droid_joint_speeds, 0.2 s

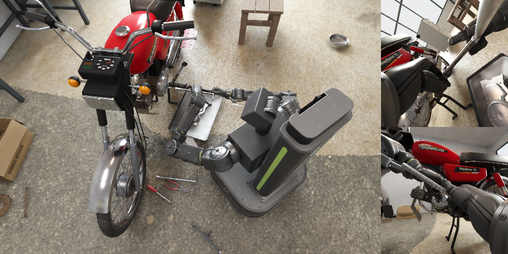R joints 26 44 -51 109 34 9 53, 503 -31 301, 25 91 -33, 69 7 72, 0, tips 54 80 66, 19 38 47, 4 37 45, -11 36 39, -24 37 43. L joints 54 29 -55 115 28 -70 21, 554 19 326, 43 0 -90, -67 67 -32, 0, tips 9 -46 99, 16 -34 101, 5 -39 52, -9 -36 47, -18 -35 43. Torso joints 39. Base. Camera -215 487 1551, 43 -22 -88, -57 -82 -7

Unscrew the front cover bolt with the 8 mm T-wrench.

[0.00, 0.00, 0.00, 0.00, 0.00, 0.00, 0.00, 1.00, 0.000, 0.000, 0.000, 0.000, 0.000, 0.000, 0.000, 0.000, 0.000, 0.000, 0.000, 0.000, 0.000, 0.000, 0.000, 0.00, 0.00, 0.00, 0.00, 0.00, 0.00, 0.00, 1.00, 0.000, 0.000, 0.000, 0.000, 0.000, 0.000, 0.000, 0.000, 0.000, 0.000, 0.000, 0.000, 0.000, 0.000, 0.000, 0.000, 0.000, -0.002, 0.00]
